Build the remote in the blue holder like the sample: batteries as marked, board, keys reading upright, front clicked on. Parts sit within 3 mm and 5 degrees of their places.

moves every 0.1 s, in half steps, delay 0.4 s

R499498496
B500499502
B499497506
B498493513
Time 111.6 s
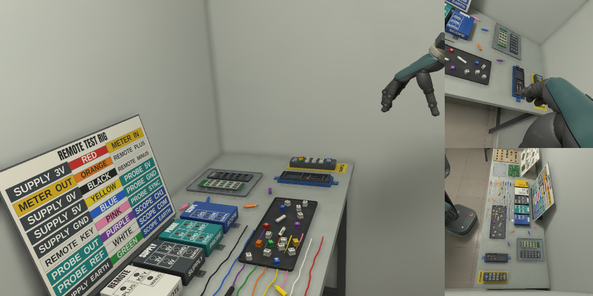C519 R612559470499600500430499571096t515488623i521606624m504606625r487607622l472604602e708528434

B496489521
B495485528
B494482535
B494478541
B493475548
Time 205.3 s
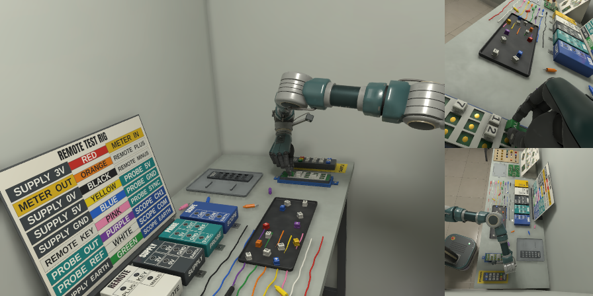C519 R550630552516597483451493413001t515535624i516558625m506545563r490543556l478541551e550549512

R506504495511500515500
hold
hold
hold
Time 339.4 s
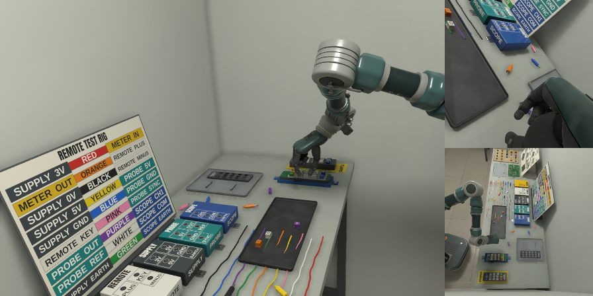C519 R555619518491600502401492486010t515529624i515565625m507543574r490540565l478539557e566526461

R428514379501442494500e507510451
R434518387502442496500
R443522400502442496500
R458528424500448497500
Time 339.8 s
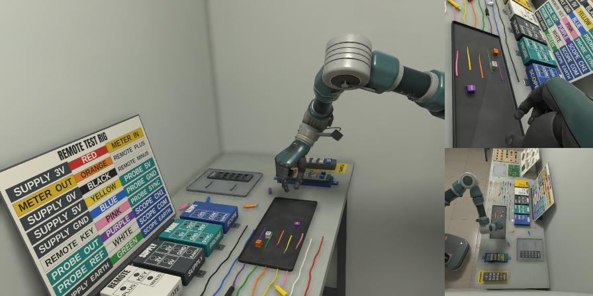C519 R540620494495600499415495448010t515529624i515565625m507543574r490540566l479539560e567524446

R472532451500460497500
R487528475500474500500
hold
hold
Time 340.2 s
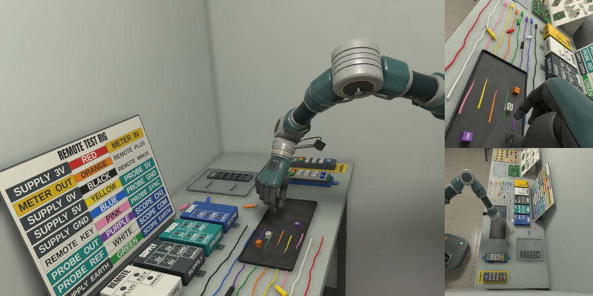C519 R526623471499600499442499418010t515529624i515565625m507543574r490540566l478539560e568528436

hold
R503498500
R500500500
R489508495
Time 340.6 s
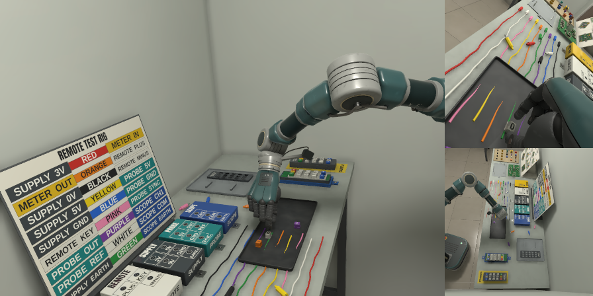C519 R522629464500600500460500408010t515529624i515565625m507543574r490540566l478539560e566534435

R481518491
R485522493
R495522496
R503518500
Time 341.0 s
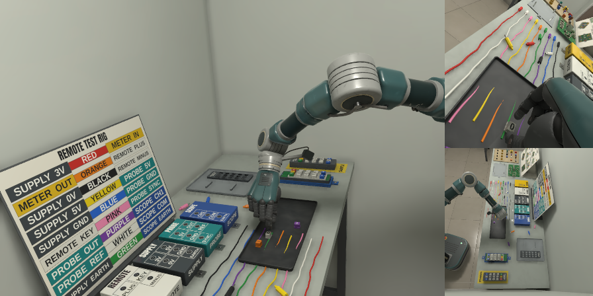C519 R521629464500600500460500408010t515529624i515565625m507543574r490540566l478539560e566533435

R503516500
hold
hold
hold
